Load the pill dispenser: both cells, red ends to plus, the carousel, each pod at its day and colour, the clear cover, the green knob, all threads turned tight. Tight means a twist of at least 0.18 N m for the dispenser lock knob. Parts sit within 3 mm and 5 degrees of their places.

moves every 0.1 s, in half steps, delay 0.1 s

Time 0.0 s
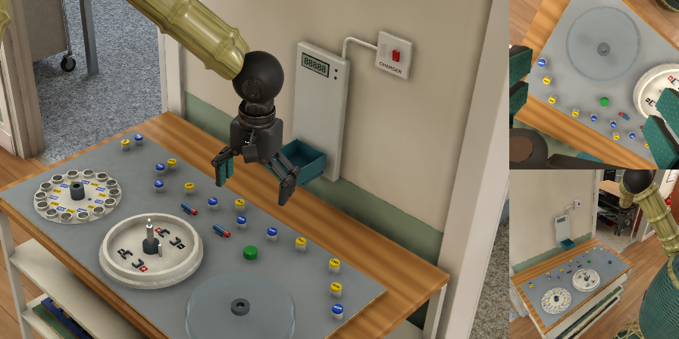C535 R501708535500600500409500543112e402583547

hold
Re506490489
Re514476469
Re520466458
R499498499e517472463
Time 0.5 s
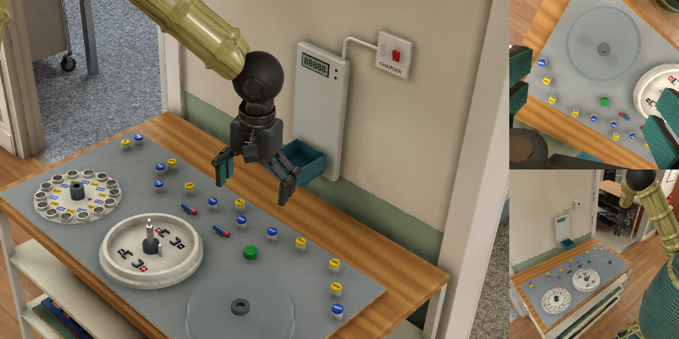C535 R501708535500600500410500543112e403581544

Re509486480
hold
hold
hold
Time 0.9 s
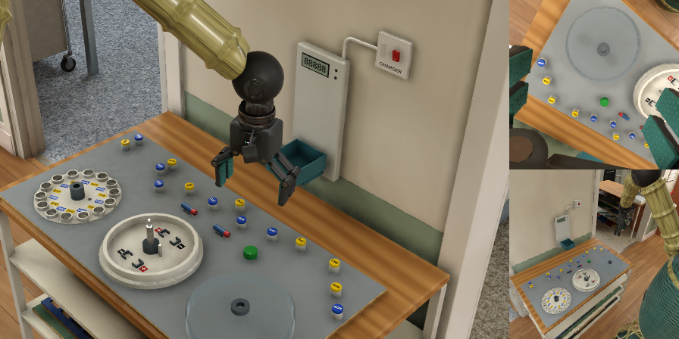C535 R500708535500600500409500543112e406577539

hold
B503500497
B513500486
B528499469
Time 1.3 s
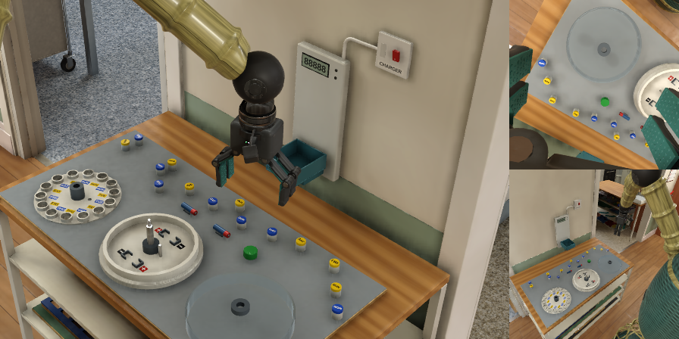C535 R501708534500600500410500543112e406577540

R506504503 B540498454
B545498449
R501502498 B543498453
R495496496 B535499462
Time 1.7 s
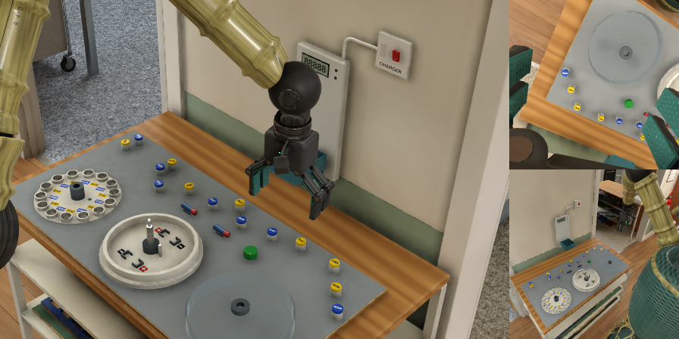C535 R518709526500600500416500555112e421577543

B520499478
R494496501
R493496500
hold
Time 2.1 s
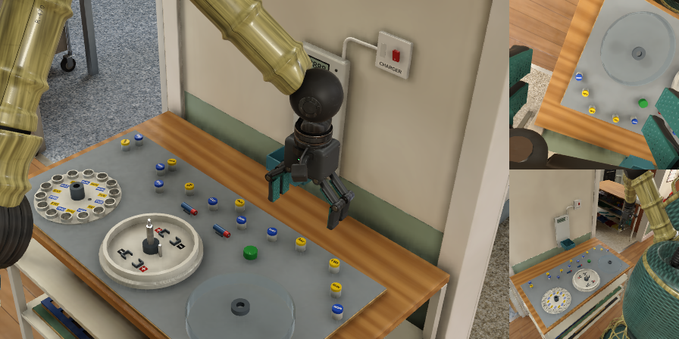C535 R523708522500600500420500559112e431577545

R501500503
hold
hold
hold
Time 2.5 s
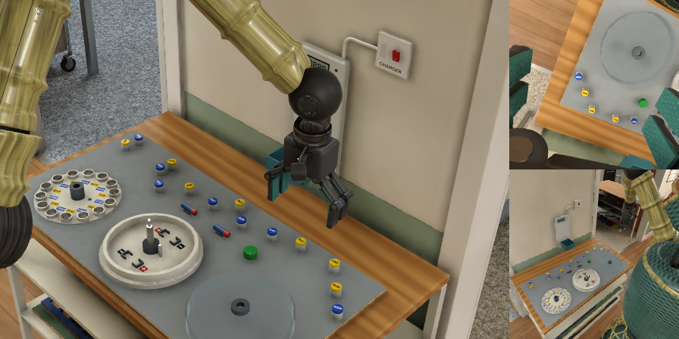C535 R524708522500600500420500559112e431577545

hold
hold
R499502502500500500460
R495508511500498500460
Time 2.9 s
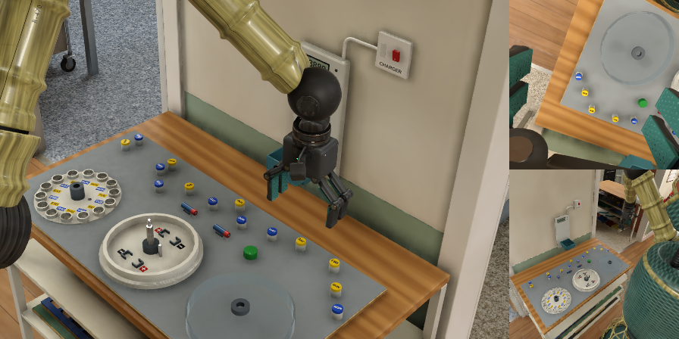C535 R523708522500600500420500559112e431577545

R489518524500496500460
R482532538500492500460
R477544552500488500460e499512516
R470556566500478500470e502512516
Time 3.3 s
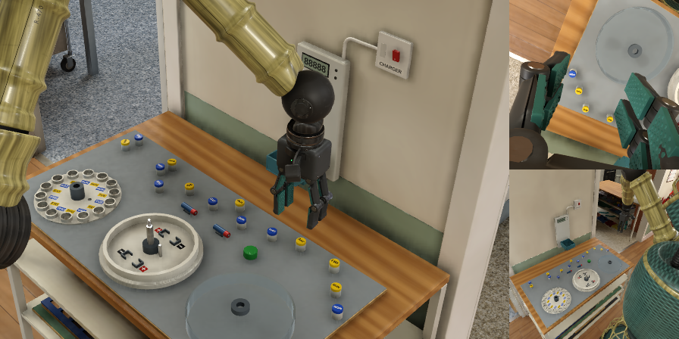C535 R520714528500600500417500556055e430579547

R465564578502466501500
R462570585502458501500
R462574588500456500500e511522519
R461574590501454498500
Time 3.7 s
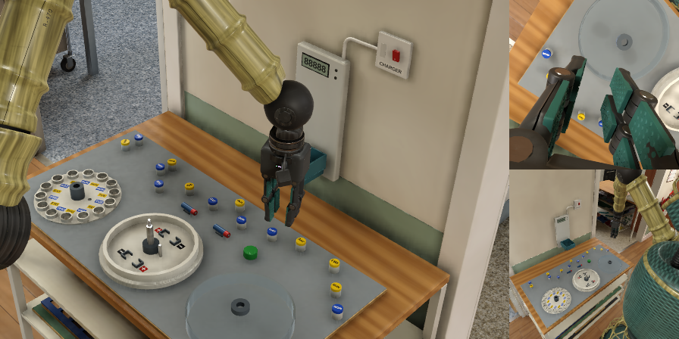C535 R513728545500600499405500533028e431583552

R459574590503454499500
R460574589502454501500e520530523
R461576590502454501500e524534526
R461576590503454499500e522538529
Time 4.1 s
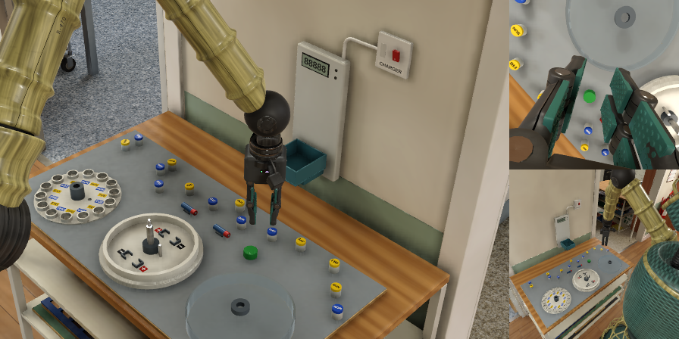C535 R504745565500600499400500498028e433589558

R460574589501454498500e518542531
R460574589501454498500
R461574590503452499500
R462574588502452501500
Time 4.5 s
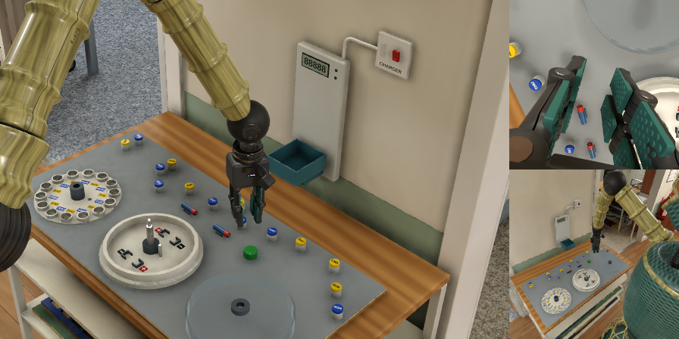C535 R496761584500600499407500464028e436599566

R462574588502456501500e509560540
R462572585503460499500e508560539
R464568582503466499500e500560539
R470558569501476498500e493556536
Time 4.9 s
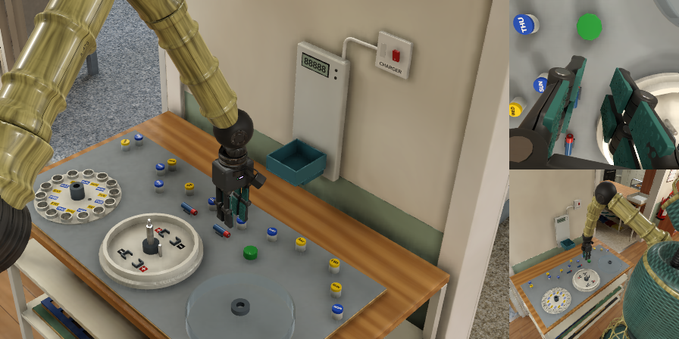C535 R488777603500600500423500437028e437612575

R475550558500486500500e492550530
R484534542500492500500
R488522528
R494510513503500499500
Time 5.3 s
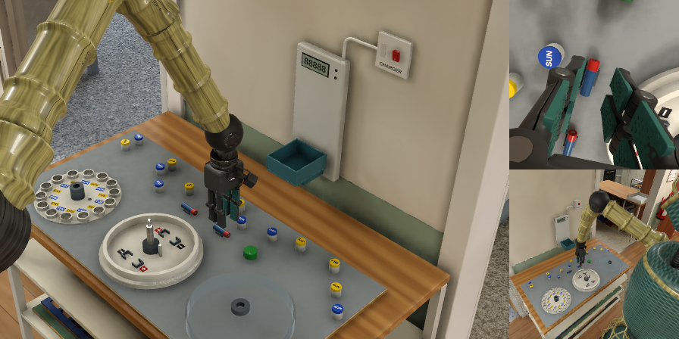C535 R483787614500600499430499429028e434623582

hold
hold
hold
hold
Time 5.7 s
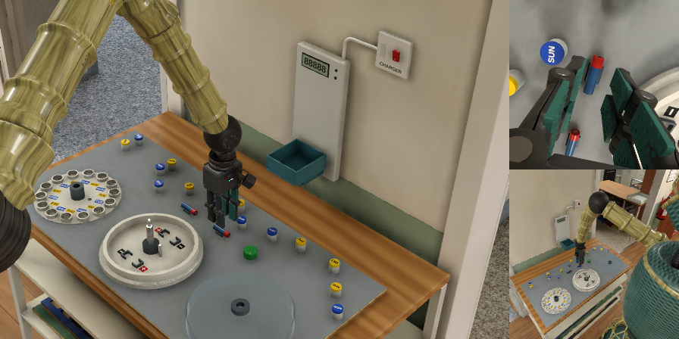C535 R482788615500600500429500429028e434625583

R499518502
R498536503
R496542502
R497536501
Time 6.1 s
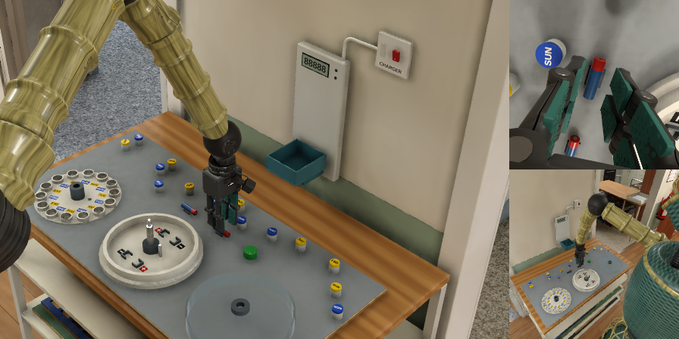C535 R482793616500600500429500429028e435628584

R500524500
R500514500
hold
hold
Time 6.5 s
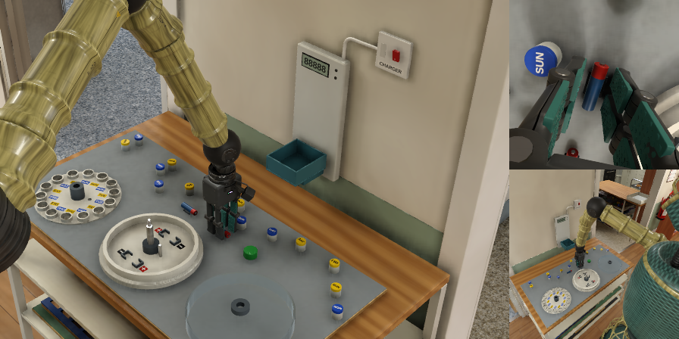C535 R482797616500600500429500429028e437632586

R498500499500498500480
hold
R500500500500500500500
hold
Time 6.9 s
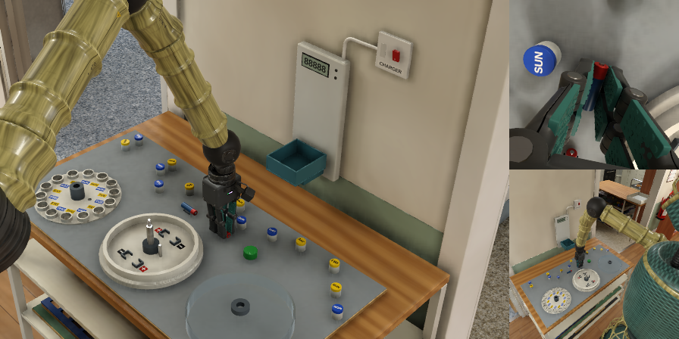C535 R482798616500600500430500429013e437633586

R500496500
R500484500500500500494e499486494
R498468499e494474491
R490448493e480456487
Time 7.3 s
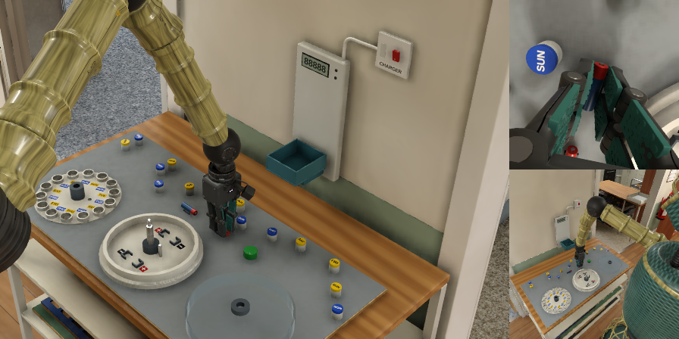C535 R482795616500600500430500429013e437631585

R476436486e468442483
R455430474e460430478
R436432462e457422471
R426438455e468422462
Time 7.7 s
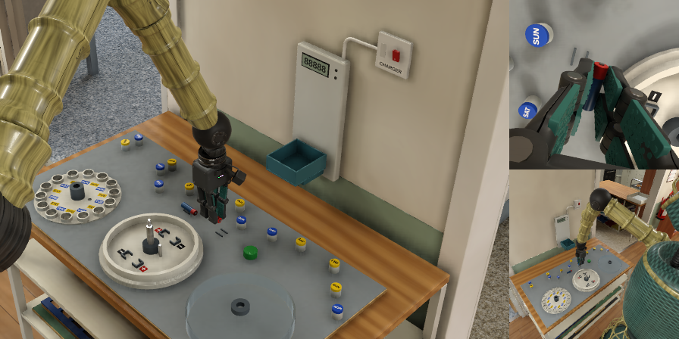C535 R475782611500600501430501429013e431619581

R423442453e476424457
R419450453e481430456
R414458449e483436457
R410474447e488452463
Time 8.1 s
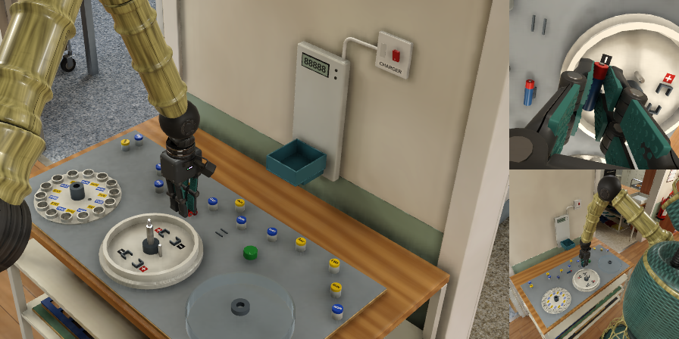C535 R458770601500600501430501429013e425602572

R410490447e492466473
R417504451e493482486
R427512458e495492497
R443532466
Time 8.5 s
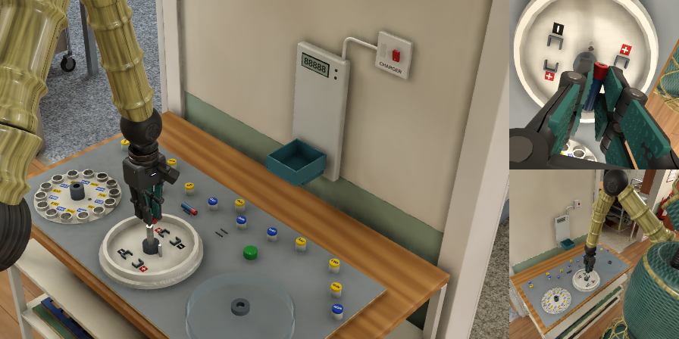C535 R440768590500600500430500429013e422594566

R459552475
R476566486
R488570492
R495558497
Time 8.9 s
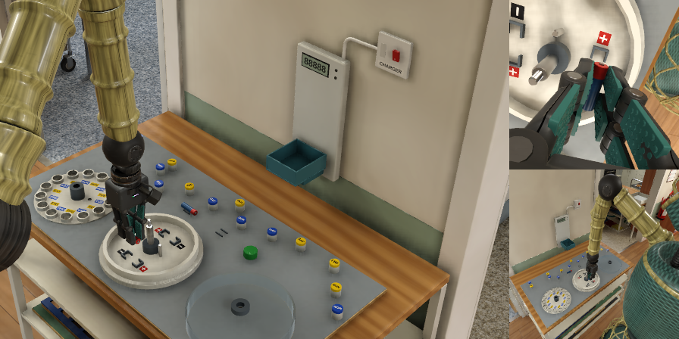C535 R432780586500600500430500429013e425601571

R498540499
R498518499
hold
R500500500
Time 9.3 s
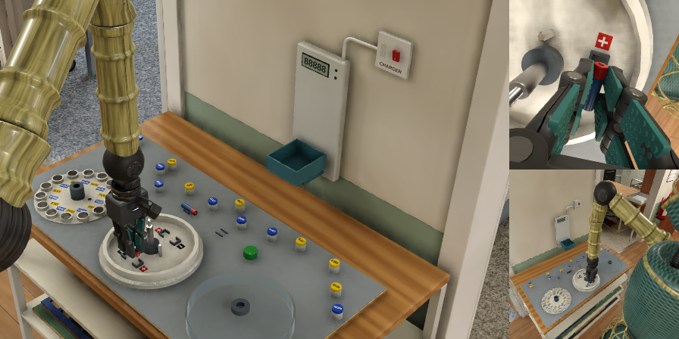C535 R432787585500600500430500429013e430610576

hold
R500502500
R500510500
R499518502
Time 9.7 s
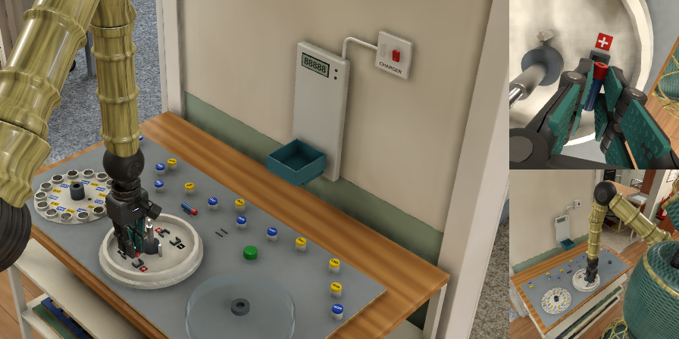C535 R432788585500600500430500429013e430610576

R499522502
R499520502
R499516502
R500510500501500498513
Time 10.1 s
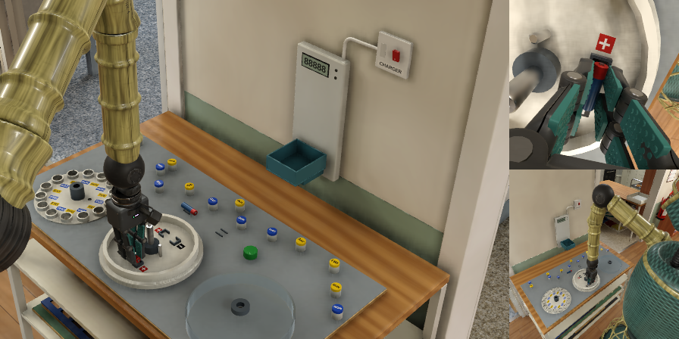C535 R431792586500600500430500429013e432614578

R500506500
R498502499
hold
R498498499
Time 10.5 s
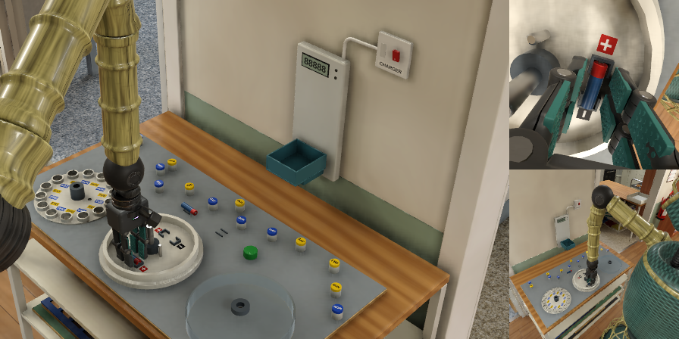C535 R431794586500600500430500429027e432616579

R500486500
R500474500
R500480500
R500492500
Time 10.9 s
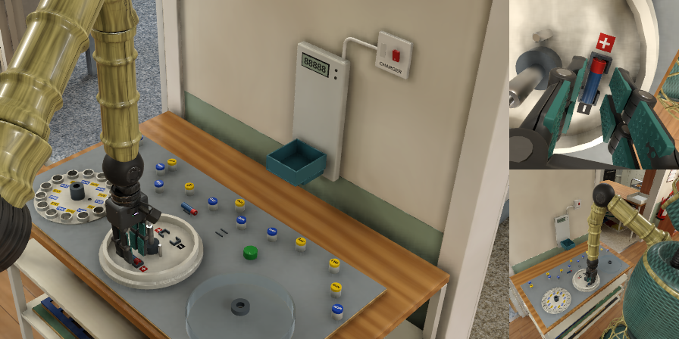C535 R431790586500600500430500429027e431613578

hold
hold
hold
hold
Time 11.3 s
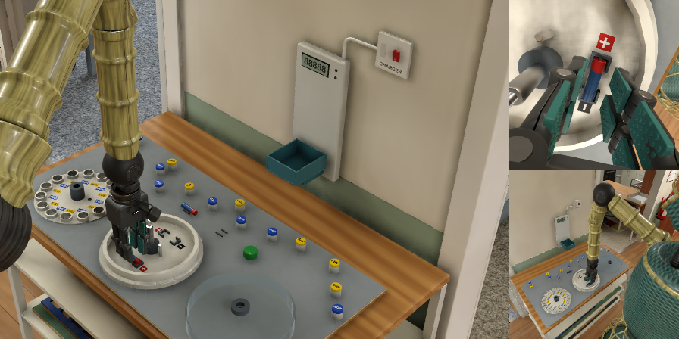C535 R431790586500600500430500429027e430612577

Re503500499
Re506500499
hold
Re504500498
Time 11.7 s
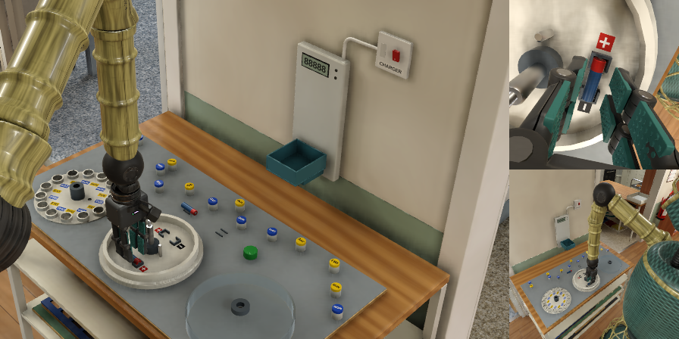C535 R431790586500600500430500429027e431612577

Re504500498
Re506500499
Re507500497
Re509500497
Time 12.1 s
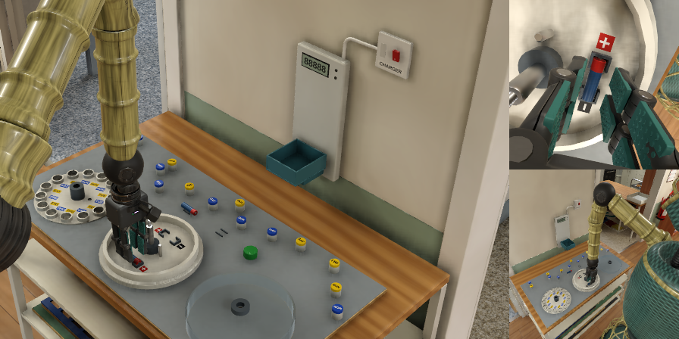C535 R431790586500600500430500429027e432612577

Re509502497
Re515500496
Re522502493
Re531502490
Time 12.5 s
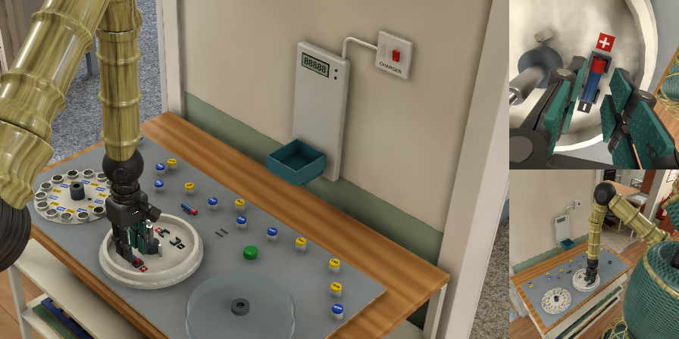C535 R431790586500600500430500429027e434612576

Re546504485
Re557506480
Re568510474
R500478500e564492461
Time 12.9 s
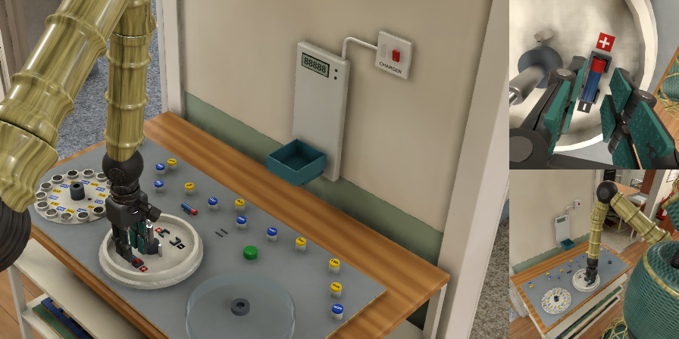C535 R431790586500600500430501429027e443613573

R498448499499500502500e548464450
R500426500e542448437
R499420504e555450426
R513434521e571472427
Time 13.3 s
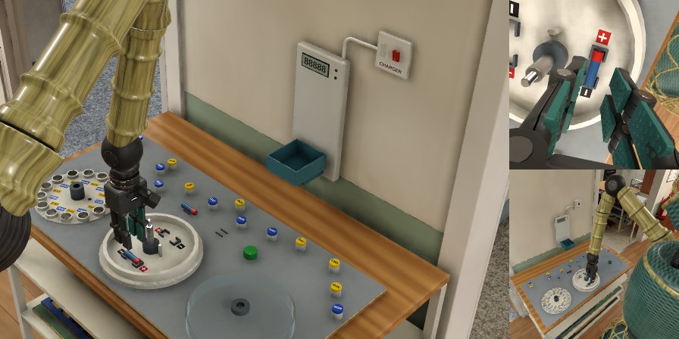C535 R431778586500600500430500429027e454607563

R525452541e576498438
R539474564e575522456
R545490581e567540475
R551504590e556552492
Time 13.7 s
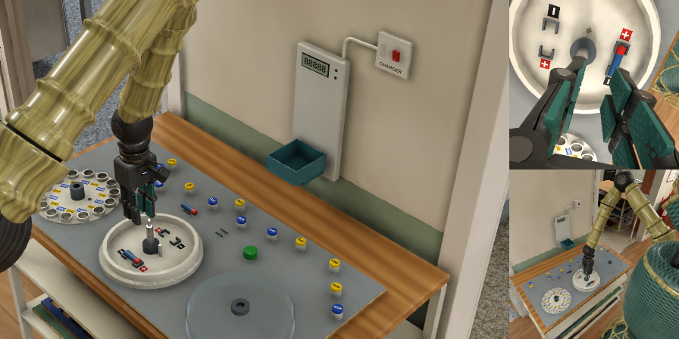C535 R437769596500600500430500429027e469605550

R551516590e544558506
R550528584e531560518
R548538583501500498500e523564527
R546548579e518570531
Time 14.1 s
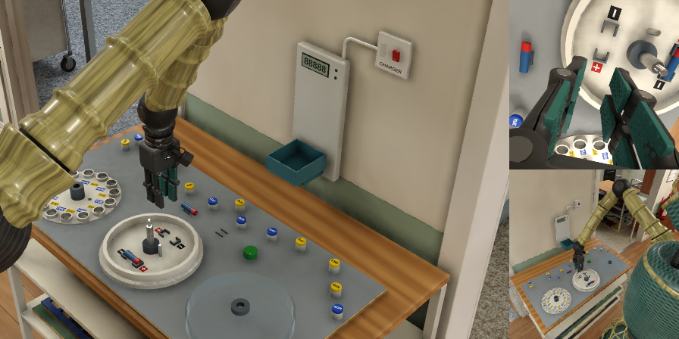C535 R448773615499600499430499429027e480617550

R544552575e515572532
R538550569e512568529
R533542558
R523534544
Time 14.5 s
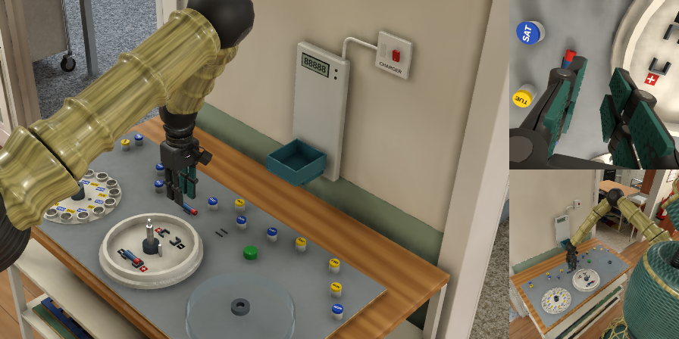C535 R457783631499600499430499429027e484633556

R515524532
R508512517
R504504508
hold
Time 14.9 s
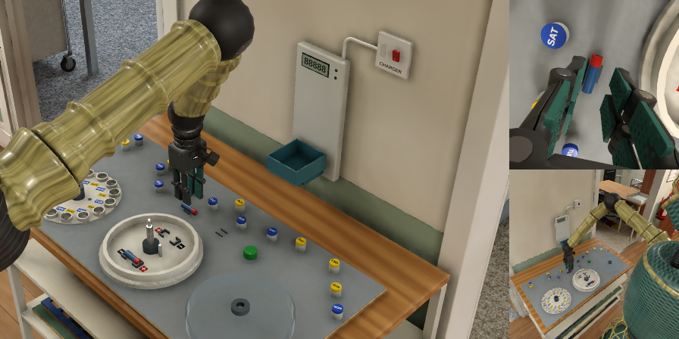C535 R461788636500600499430500429027e484640560

hold
hold
hold
R498502499500538500500
R497506501500578500500e469482520
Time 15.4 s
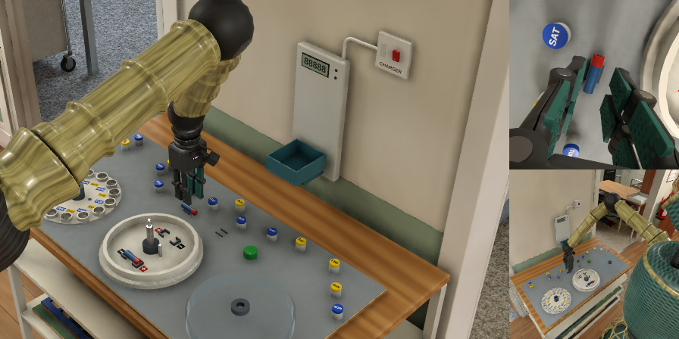C535 R461788637500600500428500431027e484640560

R499506502500588500500
R499504502500584500500
R500504500500580500500
R500504500498580499500e463484523
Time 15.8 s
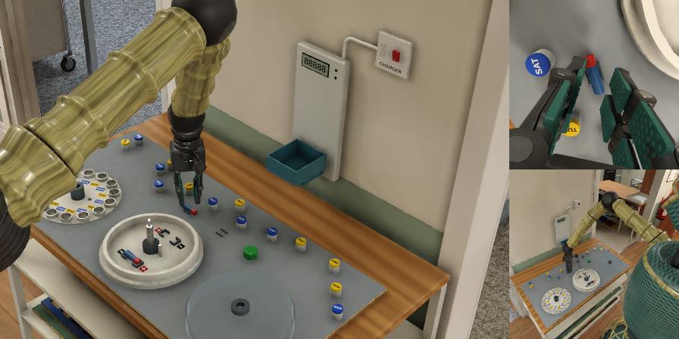C535 R460789637500600500401500488027e477636565

R500502500498580499500
R499504502500578500500
R500504500500576500500
R500502500500578500500
